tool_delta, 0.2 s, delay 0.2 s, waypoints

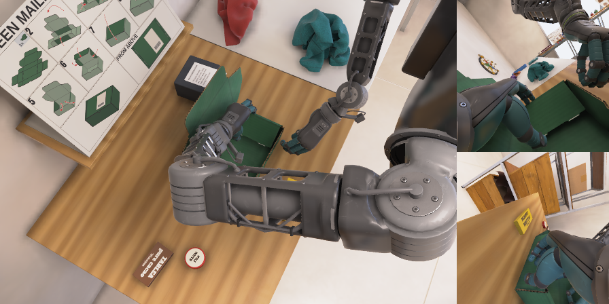R 146 1081 535, -56 80 23, -45 -5 -89, 25, tips 15 27 124, 21 67 125, 4 66 125, -12 67 122. L 5 1062 588, 17 94 29, -45 34 -83, 75, tips 15 -2 124, 24 -92 125, 6 -91 125, -10 -40 66. Base. Camera 1138, -4 91 42, 100 4 0

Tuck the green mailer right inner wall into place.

R491501510500500500499t500500500i500500500m500500499r499500500 L501508506496500499484t500500500i500503500m500510501r500500500 B500500500
